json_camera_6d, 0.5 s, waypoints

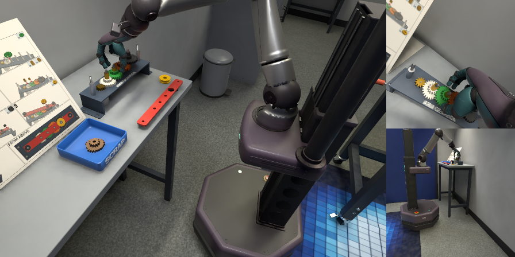R -254 -201 817, -11 72 68, -92 -34 21, 42, tips 15 18 125, 24 75 125, 6 76 125, -10 40 66, -21 39 59. Base. Camera 1357, 10 -73 -68
{"arm": {"position": [-0.254, -0.201, 0.817], "rotation": [-0.384, 0.605, -0.697, -0.917, -0.337, 0.213], "gripper": 0.042, "thumb": [0.015, 0.018, 0.125], "index": [0.024, 0.075, 0.125], "middle": [0.006, 0.076, 0.125], "ring": [-0.010, 0.040, 0.066], "little": [-0.021, 0.039, 0.059]}, "base": [0.000, 0.000, 0.000]}

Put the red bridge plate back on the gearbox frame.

{"arm": {"position": [-0.214, -0.214, 0.788], "rotation": [-0.384, 0.605, -0.697, -0.917, -0.337, 0.213], "gripper": 0.042, "thumb": [0.015, 0.018, 0.125], "index": [0.024, 0.075, 0.125], "middle": [0.006, 0.076, 0.125], "ring": [-0.010, 0.040, 0.065], "little": [-0.021, 0.039, 0.059]}, "base": [0.000, 0.000, 0.000]}
